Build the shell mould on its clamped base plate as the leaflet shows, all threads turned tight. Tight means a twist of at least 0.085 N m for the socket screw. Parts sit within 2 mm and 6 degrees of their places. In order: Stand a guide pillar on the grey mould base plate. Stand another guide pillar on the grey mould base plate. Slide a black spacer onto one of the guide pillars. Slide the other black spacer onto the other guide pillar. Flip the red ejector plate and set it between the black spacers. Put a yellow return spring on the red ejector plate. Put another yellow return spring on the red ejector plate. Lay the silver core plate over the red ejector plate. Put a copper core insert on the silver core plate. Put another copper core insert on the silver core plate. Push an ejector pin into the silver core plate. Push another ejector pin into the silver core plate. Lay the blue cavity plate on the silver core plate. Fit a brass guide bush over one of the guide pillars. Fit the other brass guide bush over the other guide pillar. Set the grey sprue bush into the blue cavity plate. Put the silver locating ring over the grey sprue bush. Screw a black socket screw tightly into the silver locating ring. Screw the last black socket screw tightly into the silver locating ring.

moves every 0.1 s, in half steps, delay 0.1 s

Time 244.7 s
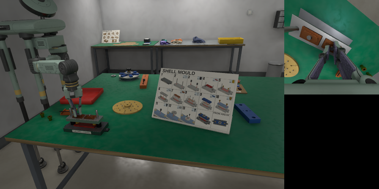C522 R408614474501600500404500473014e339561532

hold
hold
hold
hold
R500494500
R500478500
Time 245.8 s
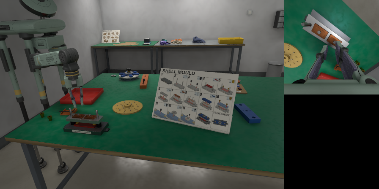C522 R413599477501600500409501459025e343554533

R596490563499430502540
R585498557502444501540
R574502549502460501540
R555504536500478500534
R540504526
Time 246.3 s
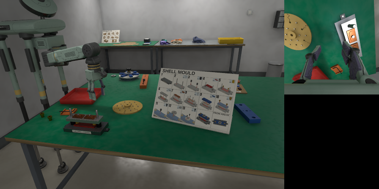C522 R436597492499600500441500419067e359552537

R524502515501498498500
R510500507
hold
hold
hold
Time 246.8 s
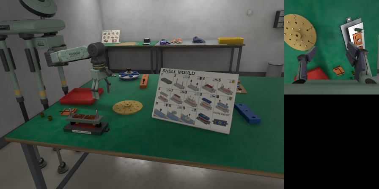C522 R440597494500600500443500418088e363553538

hold
B499498501
B499496502
B498494504
B497492505
B496489506
B496487507
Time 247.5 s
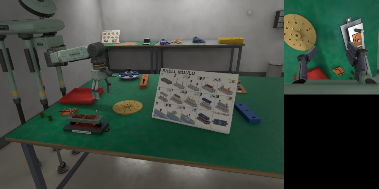C522 R440597494500600500444500417088e362553537

B495486508
B494484509
B494482511
B493480512
B493478513
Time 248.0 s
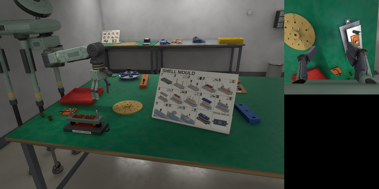C522 R440597492500600500447500415088e361553532

B492476513
B491475515
B491473516
B491471517
B490469518
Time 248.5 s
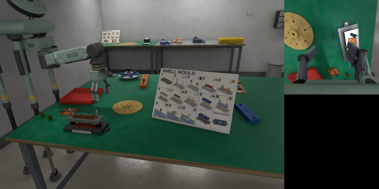C522 R440597489500600500451500413088e359553525

B489468518
B488466519
B488465520
B488463522
B488462522
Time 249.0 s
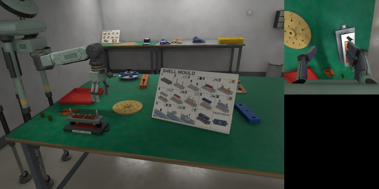C522 R441597485500600500458500409088e357553514

B487462522
B487460523
B487460523
B486458525
B486457525
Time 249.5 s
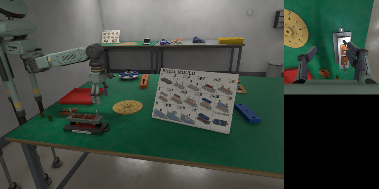C522 R442597480500600500466500406088e356553502

B486455526
B485455526
B485455526
B485454526
B485453527
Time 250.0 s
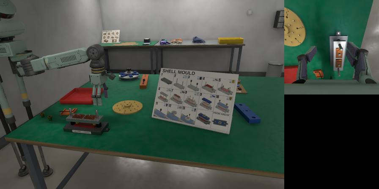C522 R443597474500600500475500403088e356553488

B485454527
B485454527
B485454527
B485453527
B484452527
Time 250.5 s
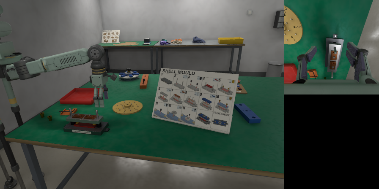C522 R446597469500600500485500401088e357553474

B485454526
B485455526
B485455527
B485455526
B486455526
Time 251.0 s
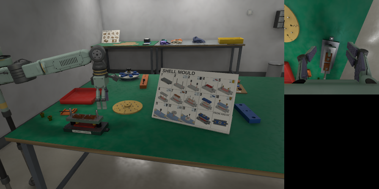C522 R449597464500600500495500400088e360553459

B486455526
B486456525
B486458524
B486458525
B486459524
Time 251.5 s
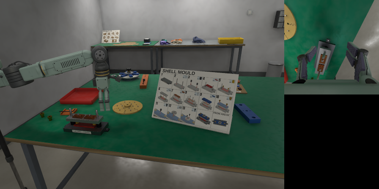C522 R452597459500600500505500400088e364553446

B486459524
B487461523
B488462522
B488463521
B488464520
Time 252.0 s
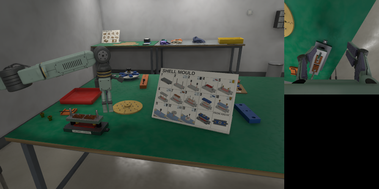C522 R455597455500600500514500401088e368553434

B489467519
B489468519
B490469518
B490471517
B491473516
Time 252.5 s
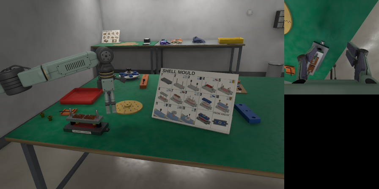C522 R458597452500600500521500402088e373553425

B491474515
B492476514
B492477513
B493480512
B494482511
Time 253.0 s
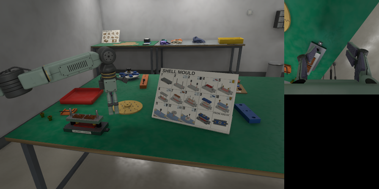C522 R461597450500600500526500404088e377553418

B494483510
B495485508
B496487507
B497490506
B497492505
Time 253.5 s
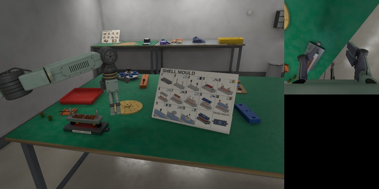C522 R462597448500600500530500405088e380553414

B497494504
B498495502
B499498501
B500499501
B501498501
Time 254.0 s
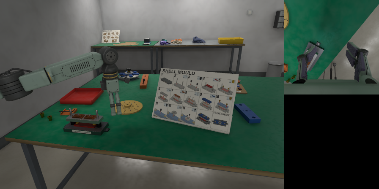C522 R463597448500600500531500405088e381553412

B502496500
B503494500
B504492501
B505490502
B506488502
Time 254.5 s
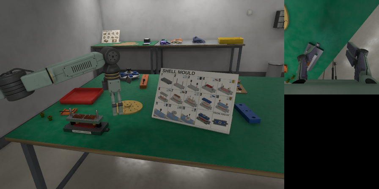C522 R465597447500600500531500405088e384553411

B507486503
B508484503
B508483503
B509481503
B510479504
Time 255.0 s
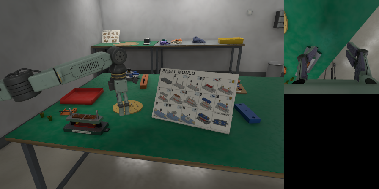C522 R473597446500600500532500405088e391553409

B511477504
B512475504
B514473504
B514472505
B515470505
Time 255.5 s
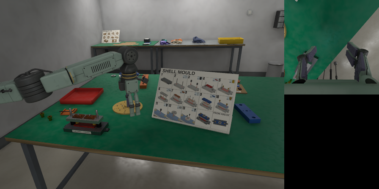C522 R485597443500600500534500406088e404553405

B515468506
B516467506
B517466506
B517465506
B518464506
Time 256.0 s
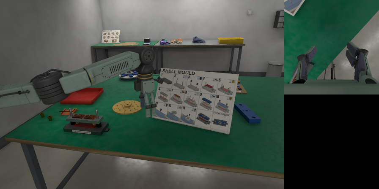C522 R502597440500600500536500407088e422553401

B518463506
B519461506
B520460507
B520460507
B520459507
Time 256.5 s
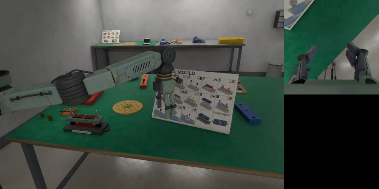C522 R522597437500600500538500407088e444553395

B521457507
B522456508
B522455508
B523454508
B522455507
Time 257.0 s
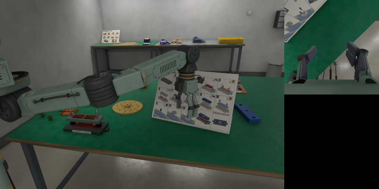C522 R545597434500600500541500409088e468553390

B522455508
B523454508
B523454508
B522454508
B522454508
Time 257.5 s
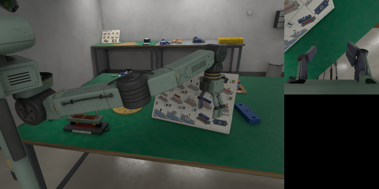C522 R570597431500600500543500410088e494553385

B523454508
B523455507
B523455507
B523454508
B522454508
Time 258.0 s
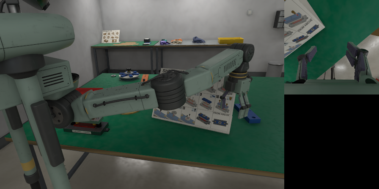C522 R594597429500600500546500411088e520553381

B521456508
B521457508
B522456508
R502502501 B522456507
B521458507
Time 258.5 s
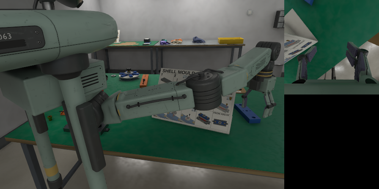C522 R618597429500600500549500413088e545553378

B520459507
B519461507
B519461506
B519462506
B518463506
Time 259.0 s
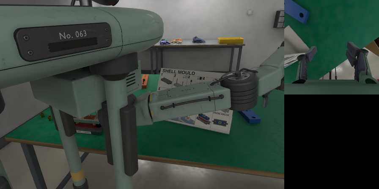C522 R641597428500600500551500414088e569553376

B517465506
B517466506
B516468506
B515469506
B514471505
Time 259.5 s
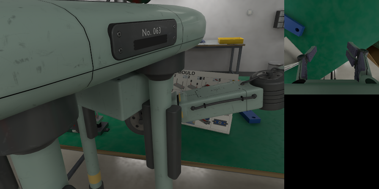C522 R660597428500600500553500415088e589553374

B514472505
B513473504
B513474504
B511477504
B511479504
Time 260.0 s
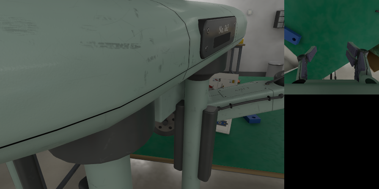C522 R675597429500600500554500416088e605553373

B510481503
B509482503
B507483503
B506486503
B506488502
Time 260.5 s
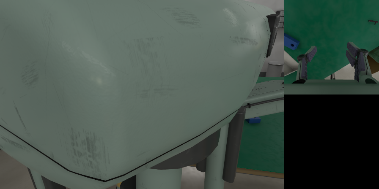C522 R685597429500600500555500417088e616553373

B506490502
B504492501
B503494501
B502496501
hold
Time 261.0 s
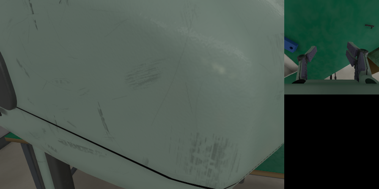C522 R690597429500600500556500417088e621553373

hold
hold
R492504511500498500500
R480512528500494500500
R466518547500486500500
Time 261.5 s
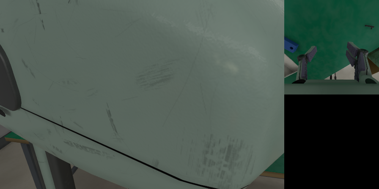C522 R690598431500600500556500417088e622553373

R454524561500478500500
R441530577500468500500
R433536587500456500500
R431538590500448500500
R430538592500444500500
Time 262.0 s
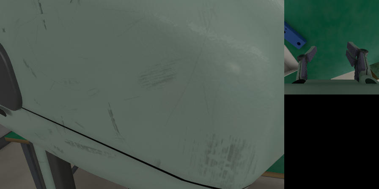C522 R676605449500600500576500435088e622556377

R430536592500444500500
R432536588502448501500
R438534582502456501500
R444532574500464500500
R452528565500472500500
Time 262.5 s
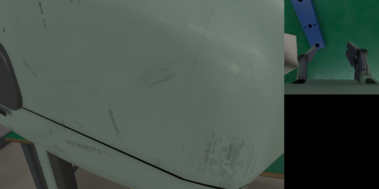C522 R658615473500600500598500478088e622561390

R459524555500480500500
R466520546502490501500
R471516537502496501500
R480512525
R486508518
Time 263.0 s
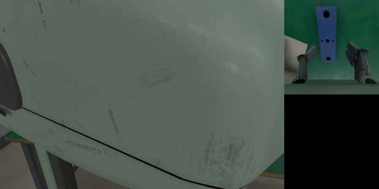C522 R647621488500600500600500495088e620564402

R494504511
hold
hold
hold
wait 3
R498510499500500500486
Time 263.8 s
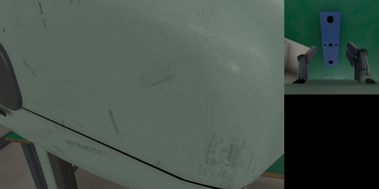C522 R645622490500600500600500495088e619565404

R496524500
R496536500498498499500
R497542501
R497538501
R500530500
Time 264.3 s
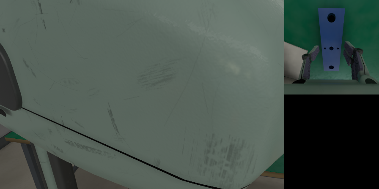C522 R644630490500600500600500496074e619568404

R500518500
R500508500
hold
R500500500500500500460
R500500500500500500460
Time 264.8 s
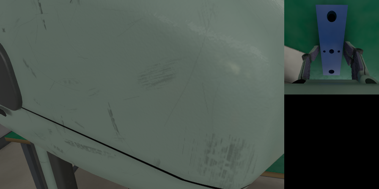C522 R644634490500600500600500496074e619570404

R500500500500500500460
R500500500500500500460
R500500500500500500460
R500500500500500500490
R500500500500500500490
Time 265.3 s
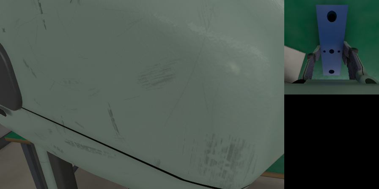C522 R644634490500600500600500496058e619570404

R500500500500500500490
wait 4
R500484496
R498466487
R497446462
R495436434
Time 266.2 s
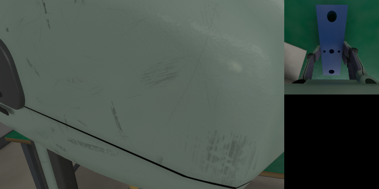C522 R644630488500600500600500496058e620569402

R491440402e518478399
R489450385
R488460374
R487464375
R487468373
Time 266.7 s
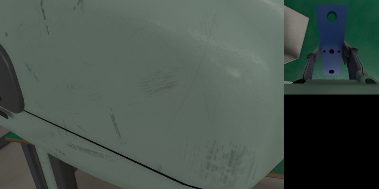C522 R641617460501600500600499496058e623563375

R484468373499496502500
R470470377499480502500
R453470389499464502500
R423472411497448501500e465504409
R398474441497438501500e472504437
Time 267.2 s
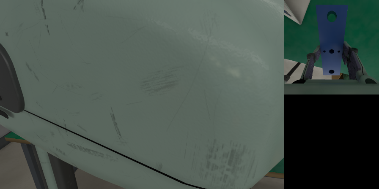C522 R632610428501600500599499515058e616560342

R380480479497430501500e488498476
R376486511498426504500e500468509
R375490535498424504500e514460537
R374494544499424502500
R374494548501428503500
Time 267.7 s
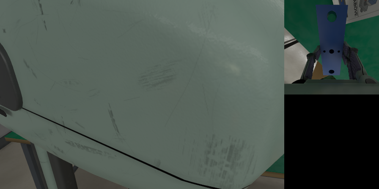C522 R600606428501600499569500573058e613556338

R379494548501436503500
R377492548499448502500
R379494548499460502500
R376494549501476503500
R376492549
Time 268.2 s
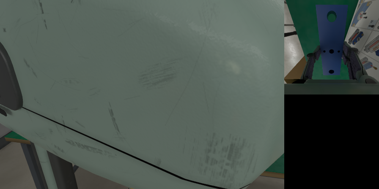C522 R567606441500600499526501597058e621552366

R379490548e484480648
R380490549
R380492551
R380490551
R377488552
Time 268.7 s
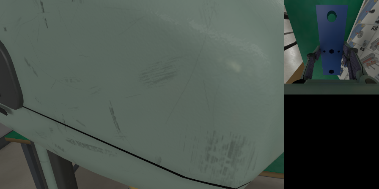C522 R535604455500600499525501597058e615543405

R380488551
R377486552e409498619
R379486553e403506609
R381488552
R380488551
